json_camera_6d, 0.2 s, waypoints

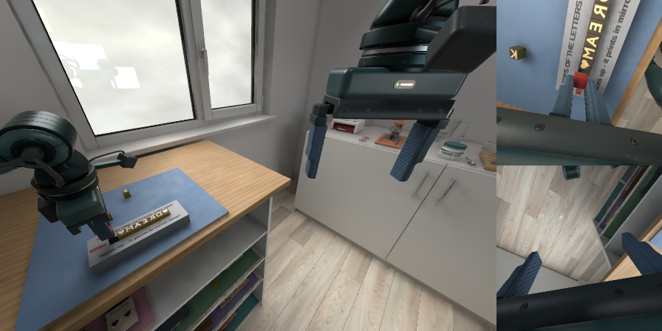R 149 5 229, 0 88 48, -100 -3 5, 110. L -299 132 343, -12 80 59, 67 50 -54, 17. Base. Camera 358, 0 -88 -48
{"right": {"position": [0.149, 0.005, 0.229], "rotation": [-0.057, 0.479, -0.876, -0.998, -0.029, 0.050], "gripper": 0.110}, "left": {"position": [-0.299, 0.132, 0.343], "rotation": [0.731, -0.332, 0.596, 0.672, 0.503, -0.544], "gripper": 0.017}, "base": [0.000, 0.000, 0.000]}

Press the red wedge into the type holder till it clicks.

{"right": {"position": [0.149, 0.005, 0.229], "rotation": [-0.057, 0.479, -0.876, -0.998, -0.029, 0.050], "gripper": 0.110}, "left": {"position": [-0.297, 0.142, 0.346], "rotation": [0.724, -0.335, 0.602, 0.679, 0.499, -0.539], "gripper": 0.009}, "base": [0.000, 0.000, 0.000]}
